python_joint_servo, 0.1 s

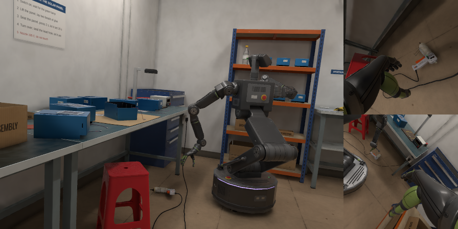R joints 84 64 -59 101 117 -87 -38, 418 -248 877, -1 0 -100, 17 99 0, 96, tips 15 -12 123, 21 106 124, 4 106 125, -13 107 122, -28 104 102. L joints 26 51 -113 78 26 -64 158, 117 464 291, -28 5 -96, -14 -99 -1, 75, tips 15 -2 124, 21 -92 126, 4 -92 125, -12 -93 122, -27 -93 108. Torso joints 195. Base. Camera -1873 1114 965, 96 -23 -12, -22 -97 7
right.servo_j([1.459, 1.119, -1.028, 1.771, 2.043, -1.519, -0.665])
right.gripper.move(0.096)
right.move_thumb(0.015, -0.012, 0.123)
right.move_index(0.021, 0.106, 0.124)
right.move_middle(0.004, 0.106, 0.125)
right.move_ring(-0.013, 0.107, 0.122)
right.move_little(-0.028, 0.104, 0.102)
left.servo_j([0.461, 0.887, -1.975, 1.356, 0.451, -1.117, 2.759])
left.gripper.move(0.075)
left.move_thumb(0.015, -0.002, 0.124)
left.move_index(0.021, -0.092, 0.126)
left.move_middle(0.004, -0.092, 0.125)
left.move_ring(-0.012, -0.093, 0.122)
left.move_little(-0.027, -0.093, 0.108)
torso.move(0.195)
base.move(0.000, 0.000, 0.000)

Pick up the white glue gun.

right.servo_j([1.452, 1.119, -1.021, 1.772, 2.040, -1.520, -0.663])
left.servo_j([0.460, 0.887, -1.972, 1.357, 0.450, -1.119, 2.758])
left.move_index(0.021, -0.091, 0.125)
torso.move(0.172)
